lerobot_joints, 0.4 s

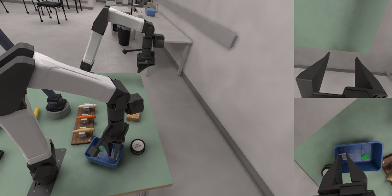R joints 25 1 121 62 101 -49, 282 -265 55, 0 -20 -98, -96 26 -6, 18. L joints 1 23 79 76 89 1, 398 292 109, 2 -2 -100, 0 100 -2, 75. Camera 325 -536 567, 14 75 -64, 99 -9 11
{"right_j1.pos": 25.4, "right_j2.pos": 1.2, "right_j3.pos": 121.4, "right_j4.pos": 62.3, "right_j5.pos": 100.6, "right_j6.pos": -48.7, "right_grip.pos": 23, "left_j1.pos": 0.6, "left_j2.pos": 23.1, "left_j3.pos": 79.2, "left_j4.pos": 76.2, "left_j5.pos": 88.8, "left_j6.pos": 0.8, "left_grip.pos": 100}

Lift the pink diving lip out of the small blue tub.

{"right_j1.pos": 33.0, "right_j2.pos": -3.1, "right_j3.pos": 119.7, "right_j4.pos": 68.6, "right_j5.pos": 103.4, "right_j6.pos": -51.3, "right_grip.pos": 22, "left_j1.pos": 1.0, "left_j2.pos": 22.9, "left_j3.pos": 80.2, "left_j4.pos": 75.8, "left_j5.pos": 88.5, "left_j6.pos": 0.5, "left_grip.pos": 43}
